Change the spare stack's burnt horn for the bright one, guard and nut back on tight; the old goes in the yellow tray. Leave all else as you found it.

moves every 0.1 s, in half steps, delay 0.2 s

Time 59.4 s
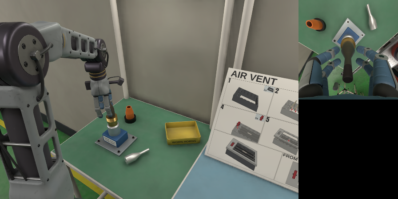C533 R452625429500600500508500400041t518471646i518528647m482528647r482471647e441529339

Rm500499500
R500500500500496500500t500503500i500496500m500496500r500504500
R500500500500494500500t500507500i500493500m500492500r500507500
R500500500500494500500t500510500i500490500m500490500r500510500
R501500499500494500500t500511500i500488500m500489500r500511500
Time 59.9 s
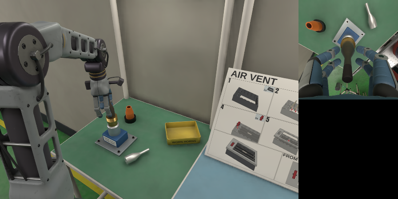C533 R451625428500600500508500400038t518473646i518527647m482527647r482473647e441529339

R500500497500494500500t500499500i500499500m500494500r500505500
R500500497500486500500i500500499m500495500r500505500
R502502491500446500500t500507498i500491497m500495498r500505498
R506502487500404500500t500515496i500481494m500486494r500515494
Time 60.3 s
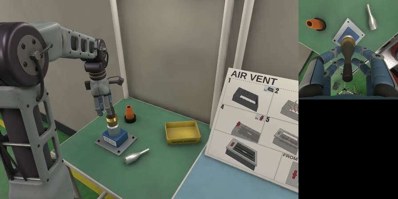C533 R451625428500600500515500401031t518476647i518523647m482516647r482483647e441529339

R511500485500384500500t500521493i500472489m500478489r500522489
R512500487499378499500t500521492i500471488m500480490r500520490
R515500489499376499500i500471487m500486493r500514493
R517500493500378500500
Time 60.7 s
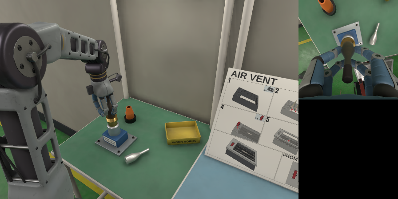C533 R453625425500600500580500441026t518479647i518521647m482505642r482494642e441529336

R518500498499378501500
R517500502499378499500
R516500506499378499500
R516500509500378500500
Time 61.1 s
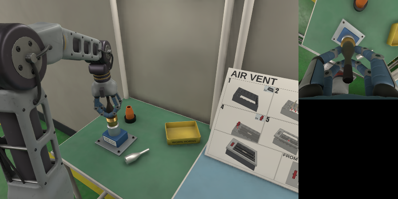C533 R457625425500600500597500526026t518479647i518521647m482505642r482494642e441529336

R513500512500376500500
R509500517499376499500
R505498518499378499500
R502500518500378500500
